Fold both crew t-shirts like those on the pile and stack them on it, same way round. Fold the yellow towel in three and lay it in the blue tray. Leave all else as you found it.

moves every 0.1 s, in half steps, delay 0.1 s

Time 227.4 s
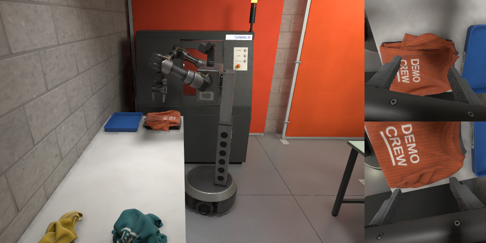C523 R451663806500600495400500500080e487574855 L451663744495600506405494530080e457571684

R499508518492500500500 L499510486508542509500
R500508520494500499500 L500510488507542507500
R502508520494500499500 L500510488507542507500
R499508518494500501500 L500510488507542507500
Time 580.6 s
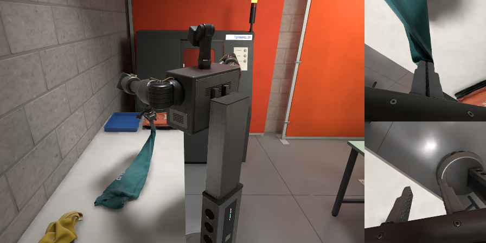C523 R536669668500600500578500437046e586571687 L451682645518597516448496585002e426584580

L512536532508518511500
L511536537508518511500
L511536535508518511500e541542515
L508534531508516509500e539544511
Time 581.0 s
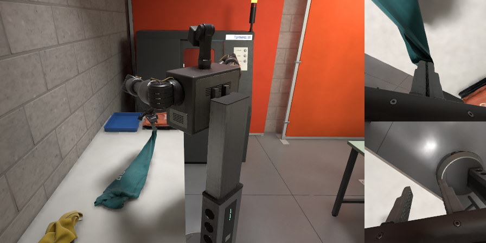C523 R536669668500600500578500437046e586571687 L452688650515597518457490590002e433588584

L506524519507510507500
hold
hold
hold
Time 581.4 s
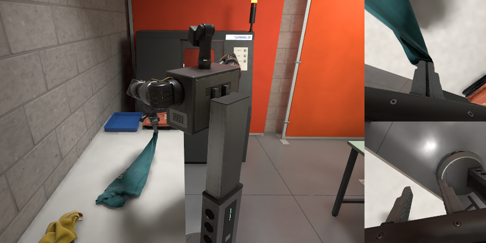C523 R536669668500600500578500437046e586571687 L454692654512597521464484592002e438594585

hold
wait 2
R500502500 L500502500
R500512500e500512500 L500512498e500514500
R500526500e500526500 L500526498e500526502
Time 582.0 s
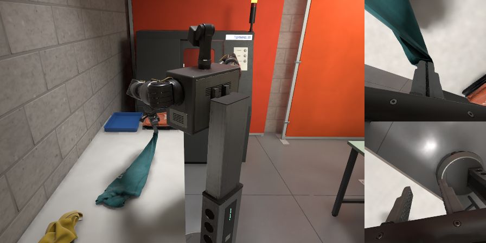C523 R536670668500600500578500437046e586571687 L454693654512597521464484592002e438594585

R500542498e498540500 L500540500e502542500
R500548500e498544500 L500546502e504546501
R500546500e498544500 L500546500e502544502
R500542500e500542500 L500544500e502542502
